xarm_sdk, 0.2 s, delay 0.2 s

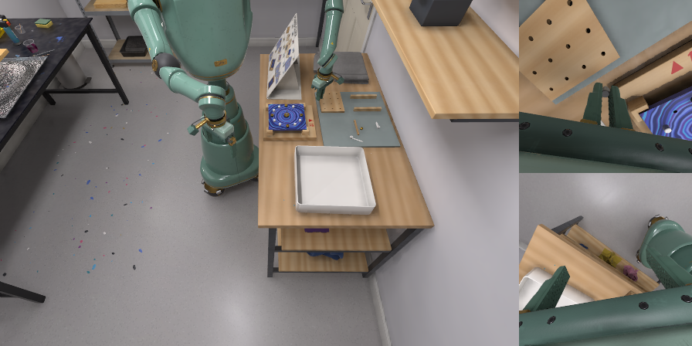R 598 -153 1058, 0 0 -100, -89 -45 0, 110. L 334 438 883, -1 1 -100, 34 -94 -1, 11. Base. Camera 1249 -270 1797, -54 22 -82, 39 92 -2
right.set_servo_cartesian([598.4, -152.9, 1058.3, -180.0, -0.3, -63.3])
right.set_gripper_position(850)
left.set_servo_cartesian([334.2, 438.5, 882.9, -179.4, 0.7, 19.8])
left.set_gripper_position(83)
base.move(0.0, 0.0, 0.0)

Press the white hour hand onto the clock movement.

right.set_servo_cartesian([598.4, -153.1, 1058.3, -180.0, -0.3, -63.4])
left.set_servo_cartesian([350.2, 353.9, 898.2, -180.0, 1.1, -3.1])
left.set_gripper_position(45)
base.move(0.0, 0.1, 0.0)
